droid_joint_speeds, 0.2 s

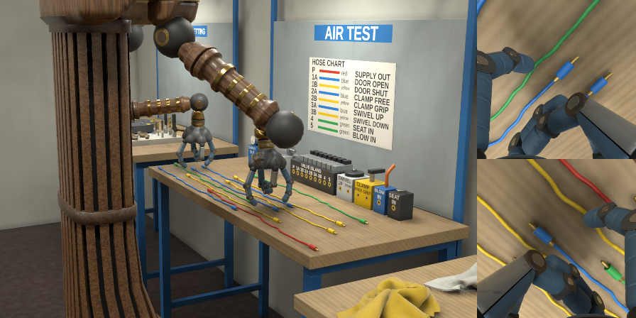R joints 60 57 -116 125 46 -100 -15, 448 -202 39, -1 -18 -98, 5 98 -18, 0, tips 0 35 115, 59 0 179, 0 -6 140, -59 0 179. L joints 100 49 -108 119 36 -100 -69, 460 481 37, 1 17 -98, 1 98 17, 0, tips 0 -35 115, 51 0 178, 0 5 143, -51 0 178. Torso joints 465. Base. Camera -643 -2087 628, 45 87 -20, 89 -46 0

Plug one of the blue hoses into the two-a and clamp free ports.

[0.01, 0.00, -0.02, -0.02, -0.01, 0.02, -0.01, 1.00, 0.000, 0.000, 0.009, -0.034, 0.000, -0.008, 0.000, -0.012, -0.017, 0.034, 0.000, -0.008, -0.05, 0.12, -0.10, -0.08, 0.06, 0.17, 0.09, 1.00, 0.000, 0.002, 0.007, -0.032, 0.000, -0.010, 0.000, 0.011, -0.017, 0.032, 0.000, -0.009, -0.002, 0.000, 0.000, 0.00]
